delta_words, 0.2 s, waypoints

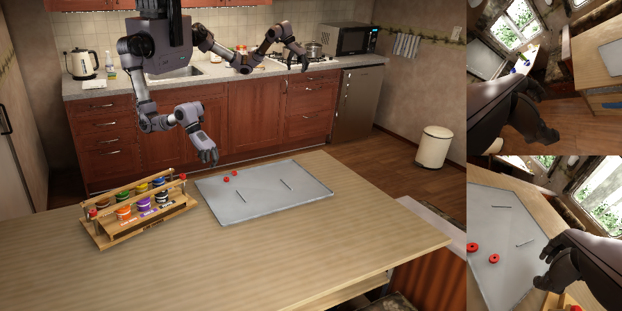R -99 690 1209, 0 100 -2, 77 -1 -64, 34, tips 15 22 125, 23 71 125, 5 71 125, -11 40 66, -27 38 59. L 345 459 1831, 0 100 0, -82 0 57, 66, tips 15 -6 125, 24 -88 125, 5 -87 126, -11 -40 66, -27 -38 59. Base. Camera 1673, 0 48 88, 100 -1 0

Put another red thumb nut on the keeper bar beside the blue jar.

R right 10 down 5 away 13 ccw 9t500500500i500500500m500500500r500500500l500500500 L right 0t500500500i500499500m500500499r500500499l500500500 B500500500
